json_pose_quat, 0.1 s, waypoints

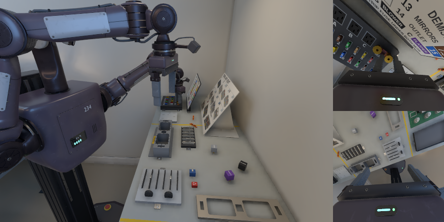R 437 80 355, 0 0 -100, 0 -100 0, 110. L 271 725 65, 0 0 -100, 80 -61 0, 28. Base. Camera 629 -380 536, -34 84 -43, 93 37 -2
{"right": {"position": [0.437, 0.080, 0.355], "rotation": [0.002, 1.000, 0.000, -0.001], "gripper": 0.110}, "left": {"position": [0.271, 0.725, 0.065], "rotation": [0.001, -0.896, -0.444, 0.000], "gripper": 0.028}, "base": [0.000, 0.000, 0.000]}

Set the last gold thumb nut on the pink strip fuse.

{"right": {"position": [0.437, 0.079, 0.356], "rotation": [0.001, 1.000, 0.000, -0.001]}, "left": {"rotation": [-0.002, -0.895, -0.446, 0.000], "gripper": 0.030}}
